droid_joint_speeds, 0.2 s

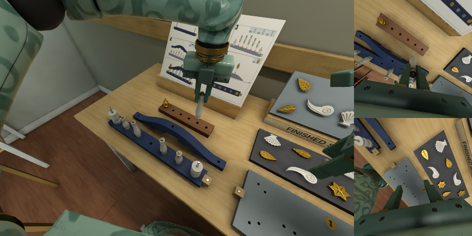R joints 122 64 -82 138 158 -125 71, 350 -244 208, 1 0 -100, 75 -66 0, 56. L joints 130 11 -104 89 146 -99 102, 497 9 197, 1 0 -100, -2 -100 0, 15. Torso joints 221. Base. Head 13 50. Camera 194 16 450, 63 14 -76, 22 -98 0

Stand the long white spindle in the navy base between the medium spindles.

[0.00, 0.00, 0.00, 0.00, 0.00, 0.00, 0.00, 0.49, 0.25, 0.70, -0.02, 0.91, 0.02, 0.05, 0.15, 1.00, 0.000, 0.000, 0.000, 0.00, 0.00, 0.00]
